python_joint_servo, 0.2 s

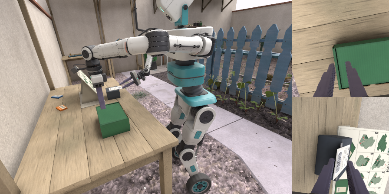R joints 69 78 -124 121 -50 -48 38, 483 -328 87, 93 13 -34, 34 5 94, 29. L joints 100 31 -106 65 -78 85 -135, 584 238 187, 0 0 -100, 21 -98 0, 25. Torso joints 380. Base. Camera 463 940 510, -13 -91 -40, -98 18 -8
right.servo_j([1.205, 1.363, -2.169, 2.108, -0.869, -0.844, 0.670])
right.gripper.move(0.029)
left.servo_j([1.753, 0.539, -1.842, 1.143, -1.353, 1.476, -2.357])
left.gripper.move(0.025)
torso.move(0.380)
base.move(0.000, 0.000, 0.000)

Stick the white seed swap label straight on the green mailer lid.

right.servo_j([1.205, 1.364, -2.169, 2.110, -0.869, -0.844, 0.669])
right.gripper.move(0.004)
